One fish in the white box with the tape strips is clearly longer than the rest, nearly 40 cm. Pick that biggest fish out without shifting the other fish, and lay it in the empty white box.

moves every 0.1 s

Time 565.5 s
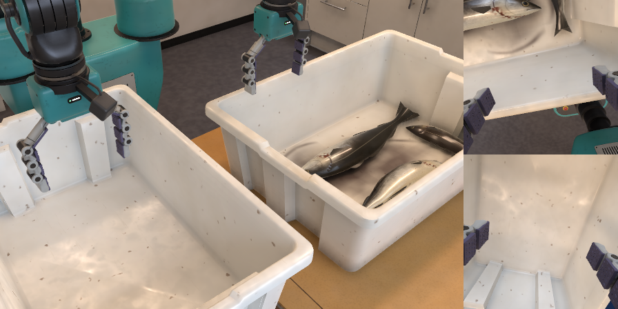C537 R444613389500600500422500438116e392504468 L520619466500600500422500438116e462501532

R499498501 L499498501500500500482
R497498501 L500496501
R494498501 L501491501500501500500
R487498502 L507487502500504500500
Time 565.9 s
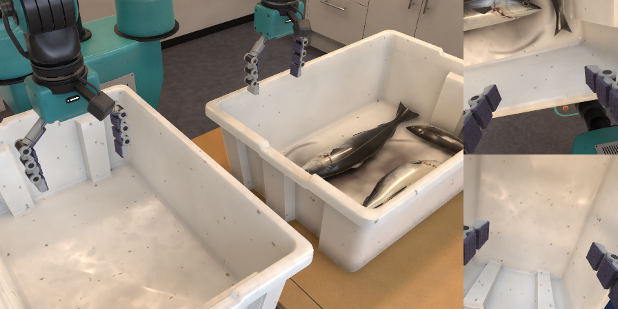C537 R443613389500600500422500438116e392504468 L520618466500600500421500438098e462501532

R478498502 L515484502500509500500
R467497502 L526486503500514500500
R458497502 L535491503500519500500
R450496503 L541496503500522500500
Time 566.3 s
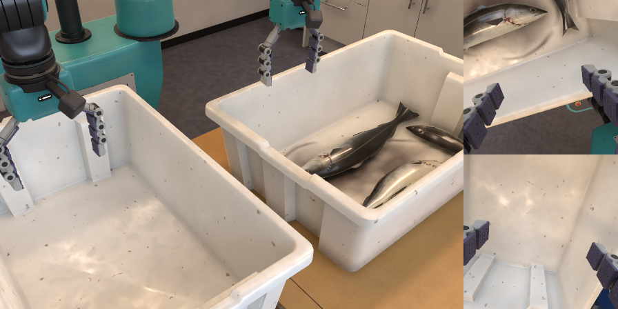C537 R432613390500600500422500438116e388502471 L529614467500600500412500452098e463501532

R446496503 L543499503499524500500
R443496503 L543502503499524499500
R442496503 L541504503499525499500
R443496503 L539506503500525499500
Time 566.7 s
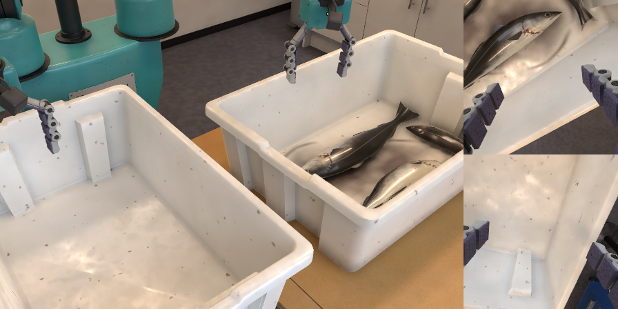C537 R414612391501600500422501438116e381500476 L543615467499600500402499478098e471505529

R444496503 L538507503500525499500
R450497503 L536510503500525499500
R457497503 L534512503500525499500
R467497503 L531514503500525499500
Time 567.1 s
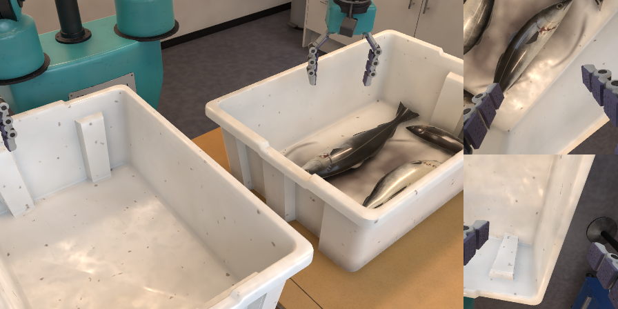C537 R399611391501600500422501438116e377498479 L554618468500600500400500503098e479509526

R477498502 L529516503500525499500
R486498501 L526519502500525499500
L524521502500524500500
L521524502500524500500
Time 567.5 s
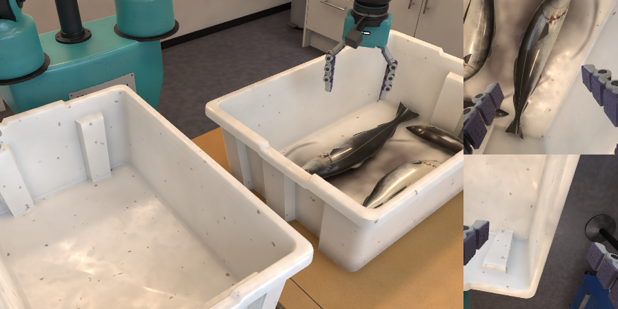C537 R393611391500600500422500438116e376498481 L564625469500600500406500535098e487515523

L519526502500524500500
L516529502499525499500
L513532502499525499500
L510535502500525499500
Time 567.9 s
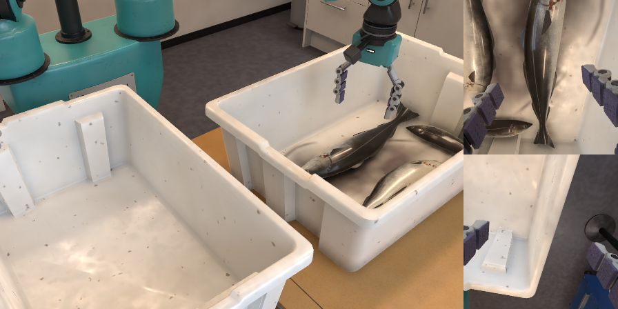C537 R393611391500600500422500438116e376498481 L569636469500600500420500560098e493521520

L507537501500524500500
L504538500500520500500
L501539500500514500500
L500534501500508500500
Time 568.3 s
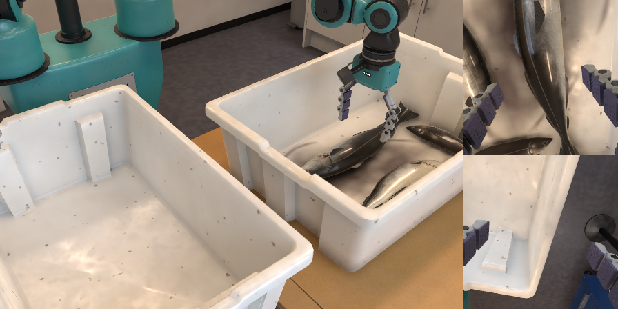C537 R393611391500600500422500438116e376498481 L571649469500600500435500576098e499528517

L499525501
L499515501
hold
hold
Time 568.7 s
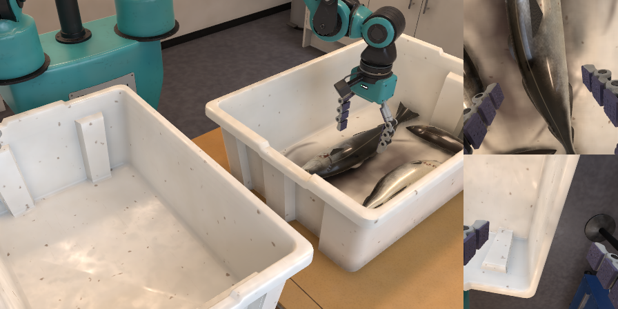C537 R393611391500600500422500438116e376498481 L571655469500600500436500577098e501532515

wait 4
R499497502 L499497501
hold
hold
hold
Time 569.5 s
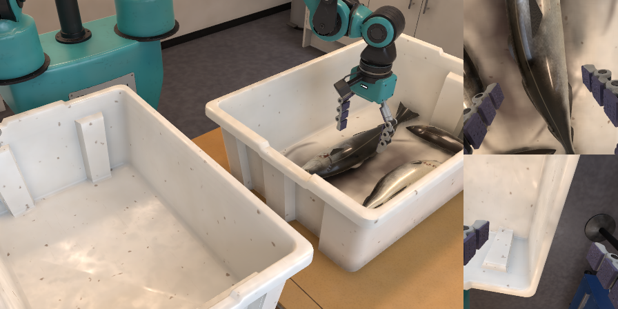C537 R393611392500600500422500438116e375498481 L571654469500600500436500577098e501532515

R499499500
hold
hold
L499499501
L497501501
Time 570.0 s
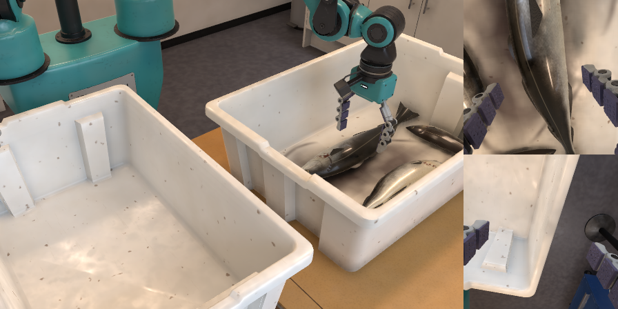C537 R393611391500600500422500438116e375498481 L571654469500600500436500577098e501532515

L496503501
L495504500
L495504500
L495504500
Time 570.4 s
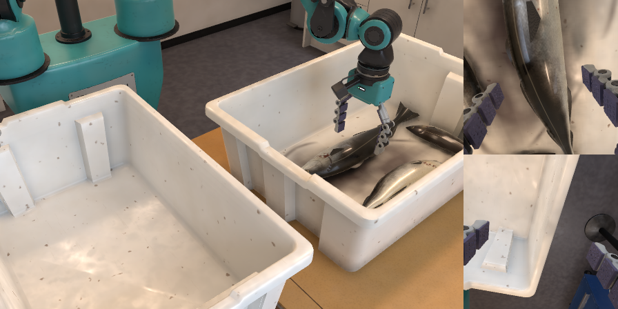C537 R393611391500600500422500438116e375498481 L569656469500600500436500577098e501532515

L496504501
L497505501
L498505501
L499506501
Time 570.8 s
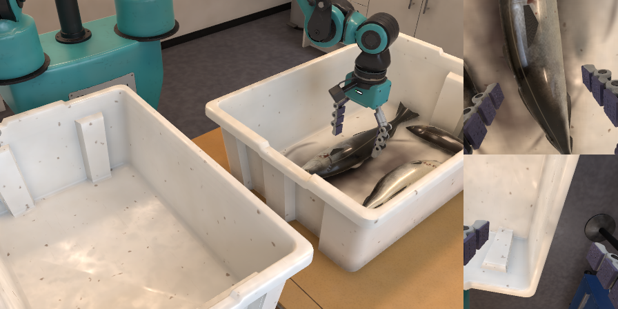C537 R393611391500600500422500438116e375498481 L568658469500600500436500577098e502533514

L499506501
L500506501
L500506501
L500506500
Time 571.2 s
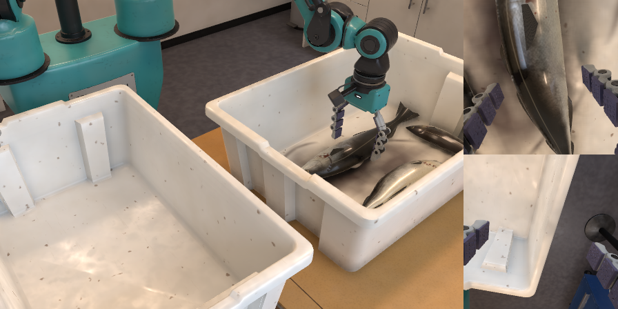C537 R393611391500600500422500438116e375498481 L568661469500600500436500577098e503535514

L499506500
L499505500
L499505501
L499506501
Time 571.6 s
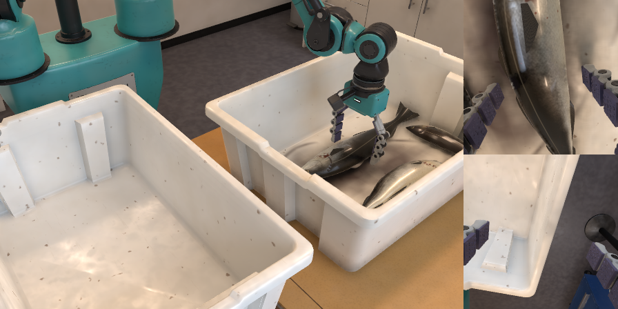C537 R393611391500600500422500438116e375498481 L568663469500600500436500577098e503536513

L499506501
L500506501
L500505501
L500506501
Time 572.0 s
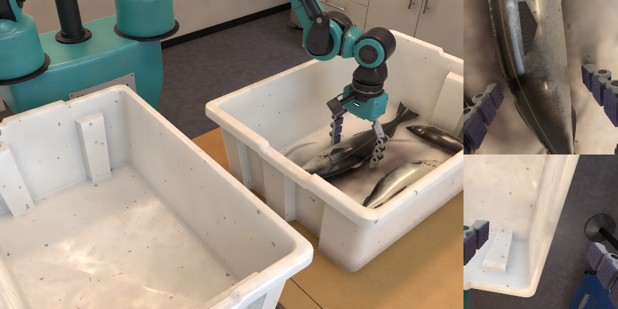C537 R393611391500600500422500438116e375498481 L568665469500600500436500577098e504538513

L499506500
L499506500
L499498501
hold
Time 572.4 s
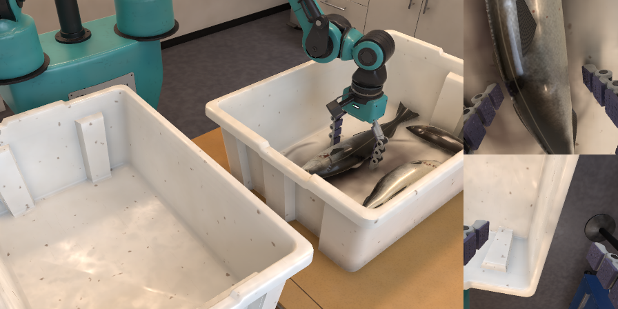C537 R393611392500600500422500438116e375498481 L568666469500600500436500577100e505539512

hold
hold
hold
hold
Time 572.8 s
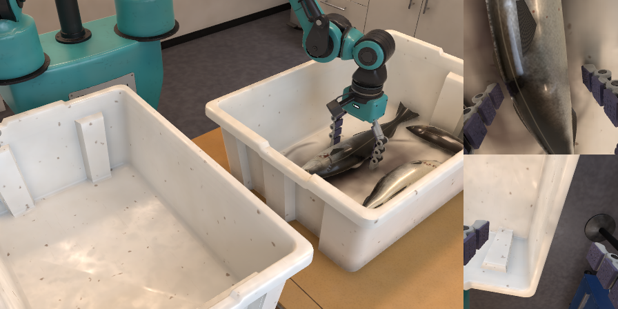C537 R393611391500600500422500438116e375498481 L568666469500600500436500577098e505538513

L499493500500500500460
L499489500500500500490
L499489500500500500460
L499493501500500500460
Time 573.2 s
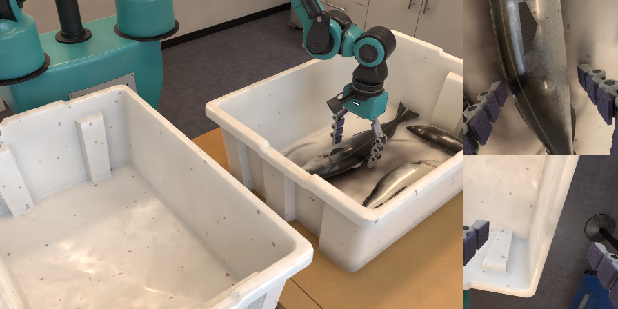C537 R393611391500600500422500438116e375498481 L568664469500600500436500577088e504537513

L500496501500500500460
L500498501500500500460
L500498500500500500470
hold
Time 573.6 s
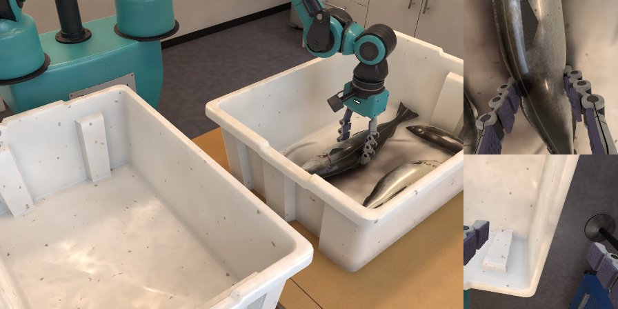C537 R393611391500600500422500438116e375498481 L568663469500600500436500577049e504537513

hold
hold
hold
L499496501
L499490501
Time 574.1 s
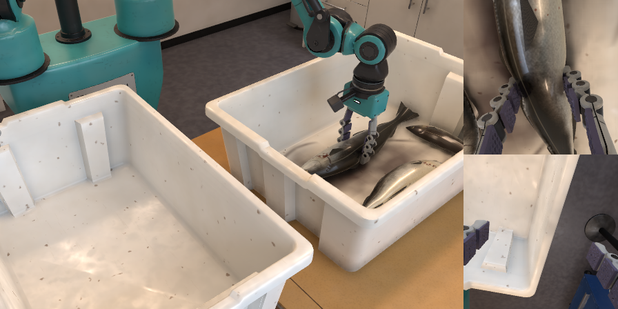C537 R393611391500600500422500438116e375498481 L568663469500600500436500577048e504537513

L499480501
L499469501
L499456501
L499445501
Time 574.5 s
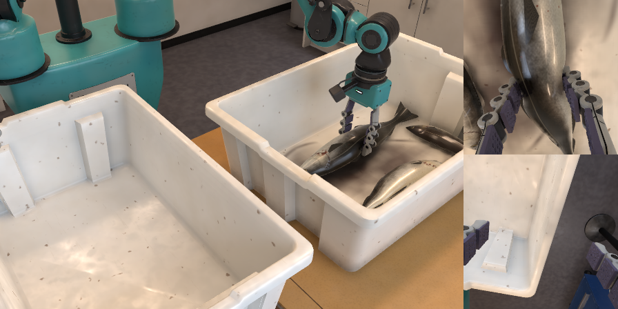C537 R393611391500600500422500438116e375498481 L568656469500600500436500577048e501532515

L499434501
L499429501
L499426501
L499426501
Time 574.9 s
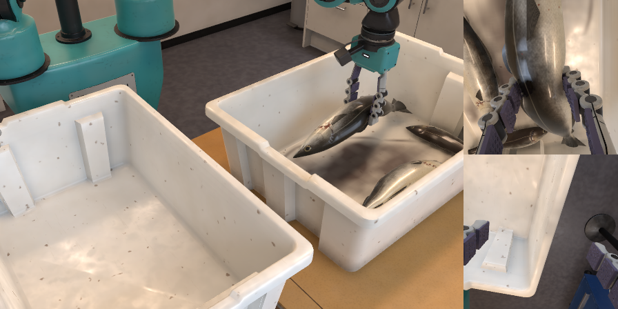C537 R393611391500600500422500438116e375498481 L569637469500600500436500577048e493521520

L499426501
L499427501
L499430501
L499434501
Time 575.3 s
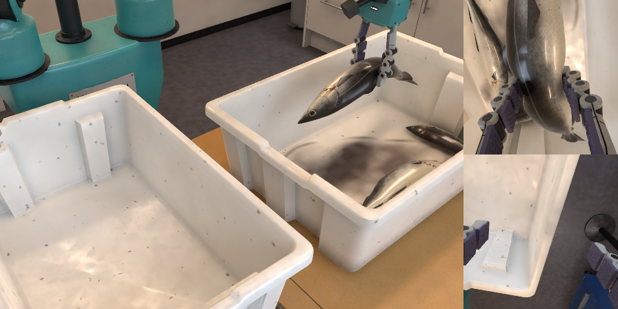C537 R393611391500600500422500438116e375498481 L569611469500600500436500577048e485513525

L499443501
L499452501
L498465501
L499476501
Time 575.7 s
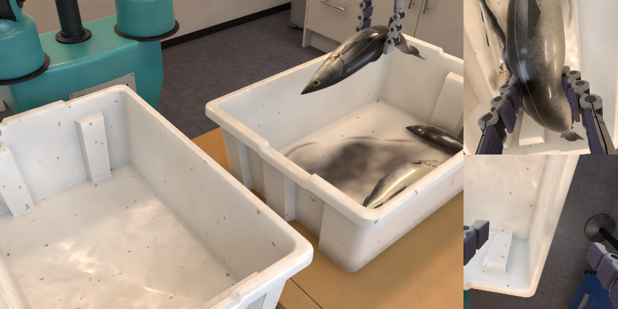C537 R393611391500600500422500438116e375498481 L569595469500600500436500577048e482510528

L499486501
L499492501500500500504
L499496501
hold
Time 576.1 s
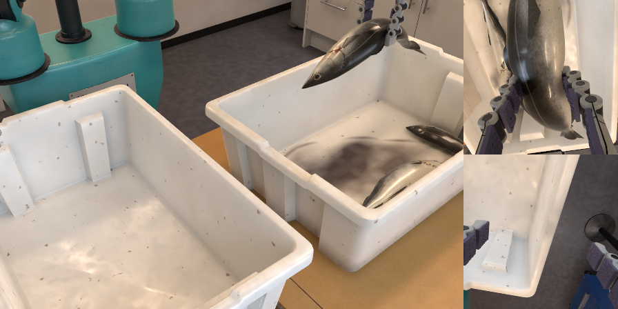C537 R393611391500600500422500438116e375498481 L569592469500600500436500577048e481510528

hold
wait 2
L497494500
L495490498500499500500
L489484494500497500500
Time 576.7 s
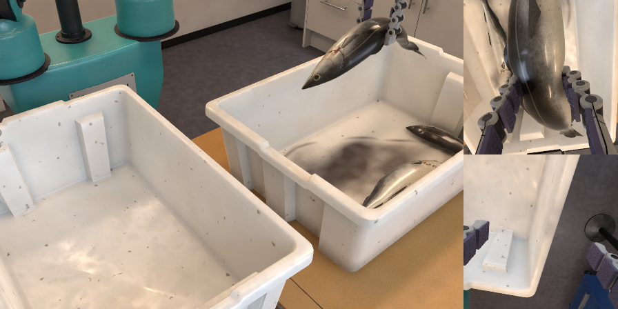C537 R393611391500600500422500438116e375498481 L568591469500600500436500576048e481509528

L483479489500494500500
L474476483500491500500
L466475476500488500500
L456477470499485500500
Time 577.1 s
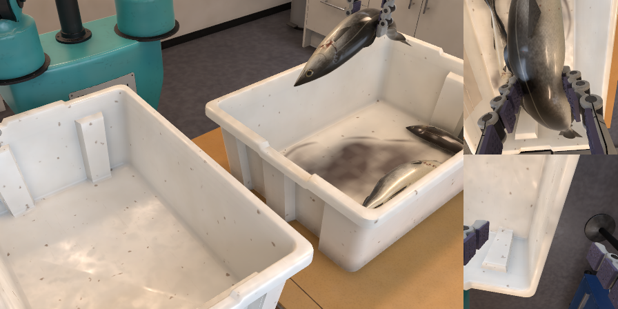C537 R393611391500600500422500438116e375498481 L560584463500600500428500569048e476507528

L449481464499482500500
L444487461499480501500
L442491459500479501500
L442495459500479501500
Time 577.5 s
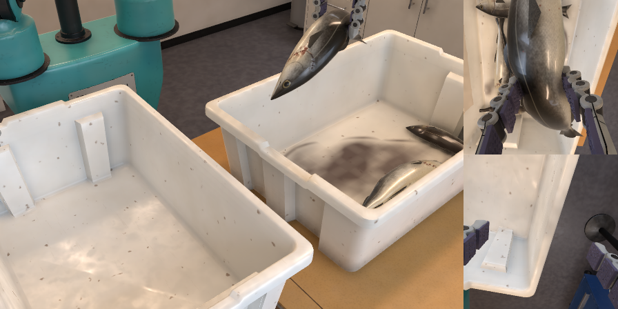C537 R393611391500600500422500438116e375498481 L542581450500600500414500551048e469505527

L442496459500479501500
L442497460499479501500
L441497460499479501500
L441497459499479501500
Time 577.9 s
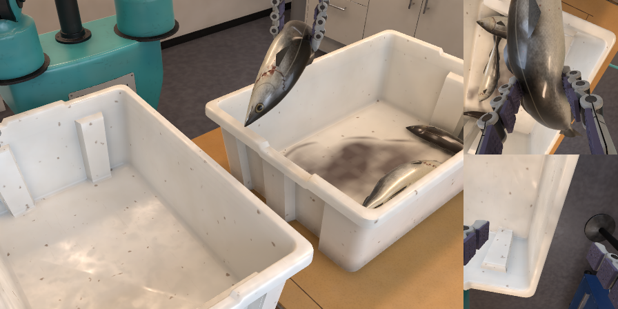C537 R393611391500600500422500438116e376498481 L523581436500600500404500529048e463504524

L442497459500479501500
L442497459500479501500
L442497459499479500500
L442497460499479500500
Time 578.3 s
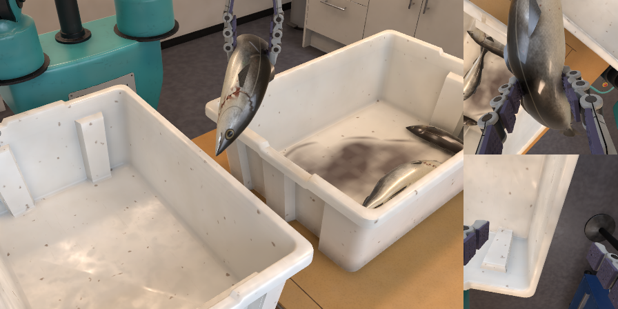C537 R393611391500600500422500438116e375498481 L506581424500600501400500509048e459505519

L442497460499480500500
L443497460499480501500
L443497459499479501500
L443499460499479501500
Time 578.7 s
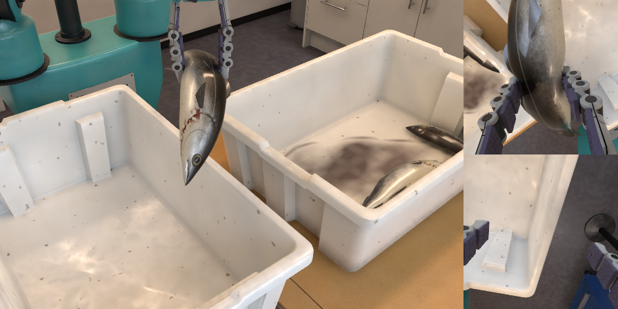C537 R393611391500600500422500438116e375498481 L485581408501600500402501482048e455508512

L443504460499479501500
L445512462499479501500
L448521464499480501500
L454533468499481501500
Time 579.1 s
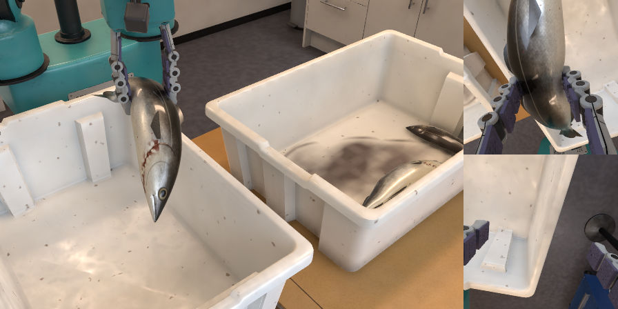C537 R393611391500600500422500438116e375498481 L469585396500600500407500462048e451514502

L461544473499484500500
L471554480499487500500
L480561487500490500500
L488565493500492501500
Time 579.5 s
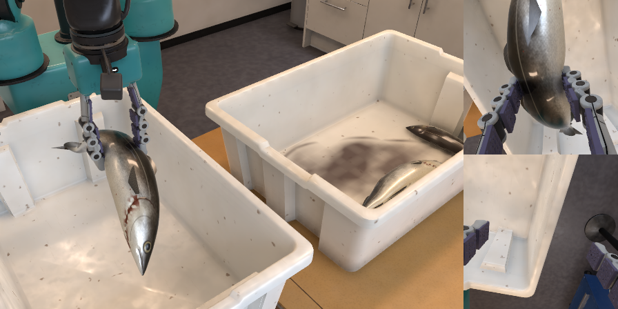C537 R393611391500600500422500438116e375498481 L458605388500600500416500446048e448521494

L495567498
L498567500499496500500
L500567502499497500500
L500567502500497500500
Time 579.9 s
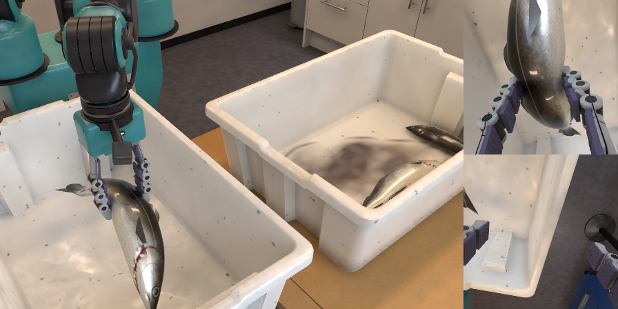C537 R393611391500600500422500438116e375498481 L457628387500600500418500442048e448527487

L500566502500497500500
L500562501500497500500
L500557501
L500551501
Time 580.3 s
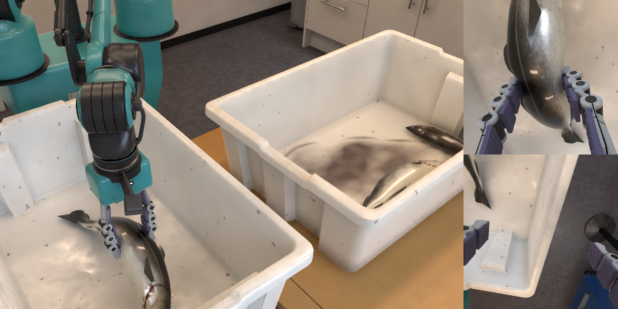C537 R393611391500600500422500438116e375498481 L457650387500600500420500440048e448537480

L500546502
L500540502
L500533502
L500524501
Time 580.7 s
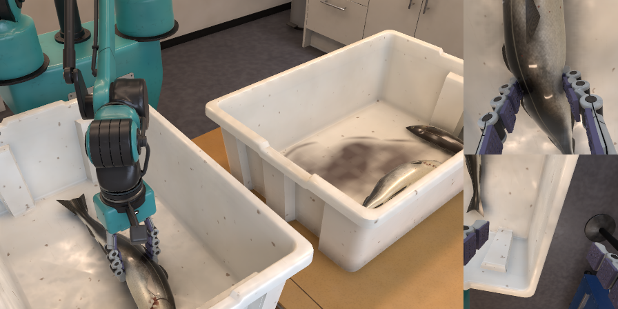C537 R393611391500600500422500438116e375498481 L457664387500600500420500440048e449546475

L500516501
L500508501
hold
hold
hold
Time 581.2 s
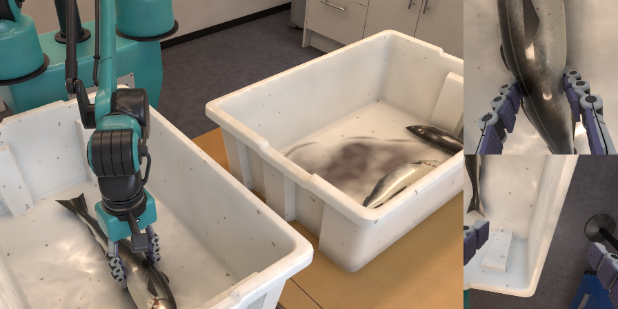C537 R393611391500600500422500438116e375498481 L457667387500600500420500440048e449549474

L500497501
hold
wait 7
L500498501500500500540
hold
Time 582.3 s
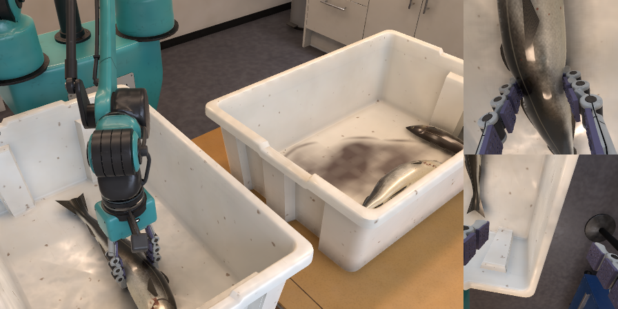C537 R393611391500600500422500438116e375498481 L457667387500600500420500440048e449548474

hold
hold
hold
hold
L500497502
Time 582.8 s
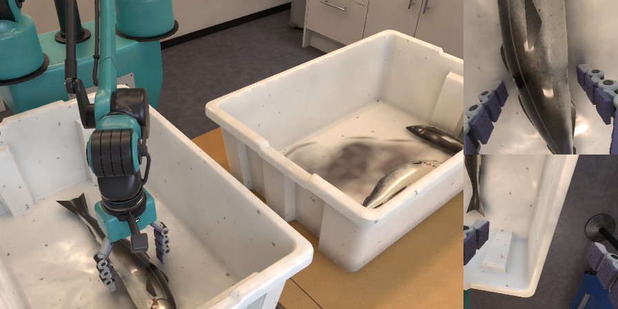C537 R393611391500600500422500438116e375498481 L457667387500600500420500440088e449549474

L501494502
L501486502
L501475501
L500461501
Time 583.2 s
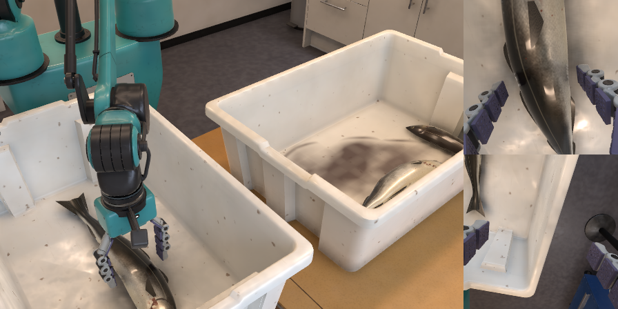C537 R393611391500600500422500438116e375498481 L457664387500600500420500440088e449546475

L500448502
L500438504
L499433507
L499431511
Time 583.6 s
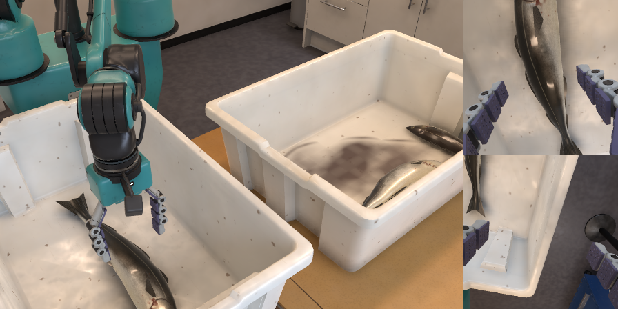C537 R393611391500600500422500438116e375498481 L457646388500600500420500440088e448536481

L499431515
L499431518
L498433519
L498439518
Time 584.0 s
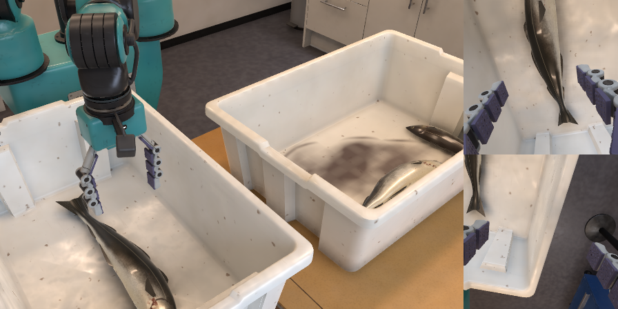C537 R393611391500600500422500438116e375498481 L456624392500600500420500440088e447523491

L498447516
L499459513
L500470509
L500482506
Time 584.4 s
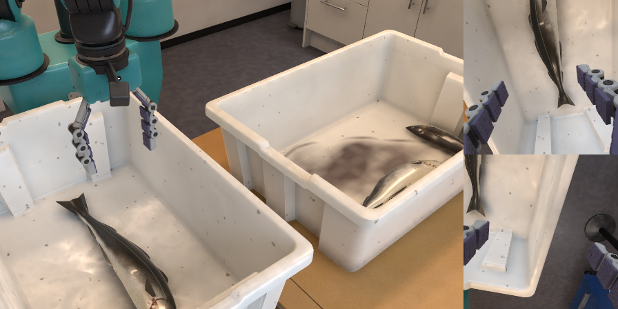C537 R393611391500600500422500438116e375498481 L456609397500600500420500440088e447516499

L500490504
hold
hold
hold
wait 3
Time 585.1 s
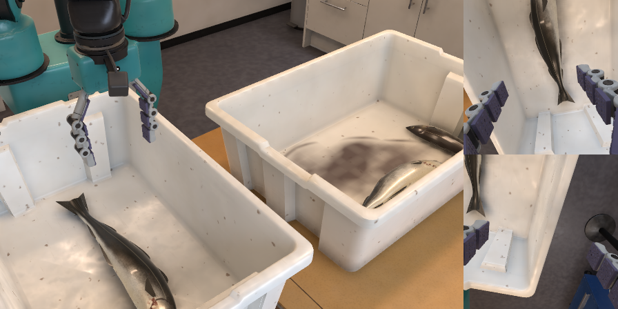C537 R393611391500600500422500438116e376498481 L456607397500600500420500440088e447515500

L501499502
hold
hold
hold
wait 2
